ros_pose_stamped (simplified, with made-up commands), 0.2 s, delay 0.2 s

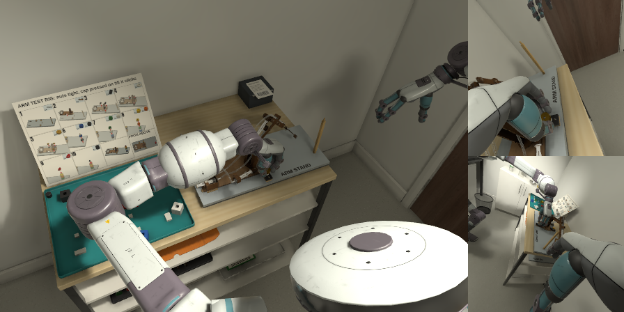R 804 -449 222, 0 1 -100, 9 100 1, 119, tips 21 -14 152, 30 130 154, 6 130 155. L 739 11 60, 0 1 -100, -61 80 0, 17, tips 23 -39 153, 33 -75 153, 9 -77 153. Base. Camera -36 240 1015, 66 -9 -75, -10 -99 4
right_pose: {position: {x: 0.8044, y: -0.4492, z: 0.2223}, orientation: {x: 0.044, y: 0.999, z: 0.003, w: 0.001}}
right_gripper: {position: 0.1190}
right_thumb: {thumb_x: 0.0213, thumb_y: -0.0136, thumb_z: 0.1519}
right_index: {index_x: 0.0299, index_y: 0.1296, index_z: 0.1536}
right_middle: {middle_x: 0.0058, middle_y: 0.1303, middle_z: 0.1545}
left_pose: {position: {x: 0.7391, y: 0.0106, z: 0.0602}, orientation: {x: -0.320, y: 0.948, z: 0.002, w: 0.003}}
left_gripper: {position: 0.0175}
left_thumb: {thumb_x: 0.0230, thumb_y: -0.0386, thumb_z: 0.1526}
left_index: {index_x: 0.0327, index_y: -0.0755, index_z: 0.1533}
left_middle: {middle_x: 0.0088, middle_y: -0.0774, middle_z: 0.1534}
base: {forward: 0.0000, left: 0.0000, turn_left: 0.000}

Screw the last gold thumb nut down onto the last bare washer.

right_pose: {position: {x: 0.8046, y: -0.4493, z: 0.2222}, orientation: {x: 0.044, y: 0.999, z: 0.003, w: 0.001}}
right_thumb: {thumb_x: 0.0212, thumb_y: -0.0135, thumb_z: 0.1519}
right_index: {index_x: 0.0300, index_y: 0.1295, index_z: 0.1536}
right_middle: {middle_x: 0.0057, middle_y: 0.1302, middle_z: 0.1545}
left_pose: {position: {x: 0.7408, y: 0.0083, z: 0.0623}, orientation: {x: -0.036, y: 0.999, z: -0.003, w: 0.003}}
left_gripper: {position: 0.0019}
left_thumb: {thumb_x: 0.0222, thumb_y: -0.0528, thumb_z: 0.1485}
left_index: {index_x: 0.0330, index_y: -0.0708, index_z: 0.1524}
left_middle: {middle_x: 0.0081, middle_y: -0.0711, middle_z: 0.1514}
base: {forward: 0.0001, left: 0.0000, turn_left: 0.000}
